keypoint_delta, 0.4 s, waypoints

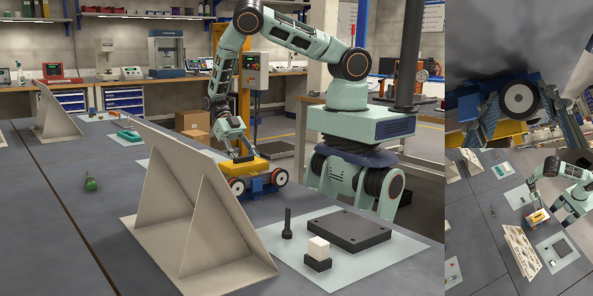R 84 388 1252, 40 64 -65, 85 0 52, 56. Base. Camera 442, 0 26 97, 100 0 0

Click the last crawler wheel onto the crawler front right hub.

R499500499487499490515501510 B500500500
